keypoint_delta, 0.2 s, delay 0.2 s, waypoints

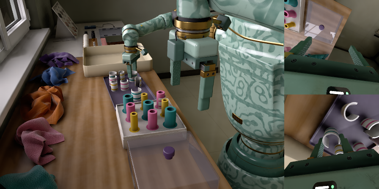R -63 508 1191, 1 100 1, -40 1 -92, 45. L 93 243 469, 0 100 0, 34 0 -94, 110. Base. Camera 552, -1 47 88, 100 2 0

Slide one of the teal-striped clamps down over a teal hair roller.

R503423485498500495502500503 L500500500 B500501500
